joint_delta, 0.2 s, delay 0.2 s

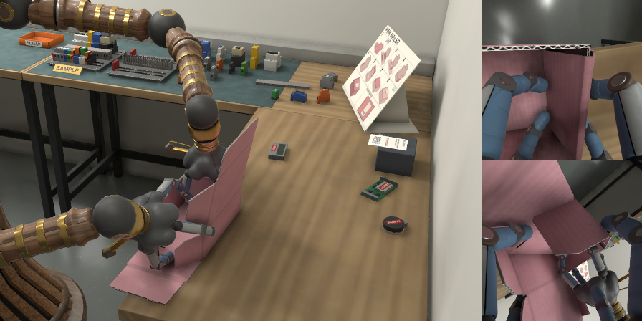R joints 53 52 -73 90 96 -74 -65, 728 -119 924, 6 80 -60, -6 60 80, 141, tips 0 -72 179, 90 0 179, 0 89 179, -92 -1 178. L joints 21 85 -101 81 79 -89 11, 758 88 884, 3 22 -97, -64 75 15, 61, tips 0 40 177, 42 0 177, 1 -40 177, -38 0 177. Torso joints 314. Base. Camera 1182 -1114 1707, -25 84 -49, 96 30 2

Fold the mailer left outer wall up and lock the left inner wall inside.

R498492500493504501488518t500482500i499500500m500500500r504501501 L501496502486501504484499t500500500i500500500m499501500r501500500 B500500500
